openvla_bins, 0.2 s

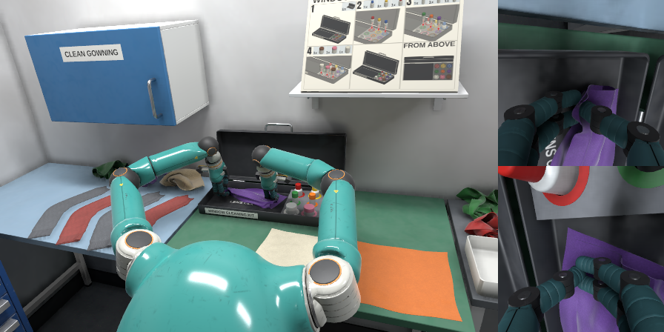R 96 109 1370, 22 60 77, -26 79 -55, 0, tips 0 -4 144, 12 3 146, -12 2 146. L -93 97 1406, 20 71 68, 29 -71 65, 0, tips 0 5 142, 12 -8 145, -12 -6 145. Base. Camera 698, -8 -91 -42

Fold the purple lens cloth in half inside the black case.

128 128 128 128 128 128 0 128 128 128 128 128 128 128 128 128 129 124 129 126 128 129 0 128 128 128 128 128 128 128 128 128 128 128 128
